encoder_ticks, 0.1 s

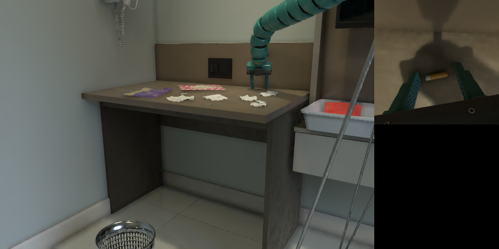R joints 65 24 -13 1 -21 -21 41, 594 -717 716, 9 -33 -94, -96 -28 0, 54. Torso joints 630. Camera -15 764 943, 56 -79 -25, -82 -57 -2
2785,2324,1895,2059,1807,1810,2510,54,630

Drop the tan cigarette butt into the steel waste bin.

2783,2324,1896,2058,1809,1810,2509,14,630
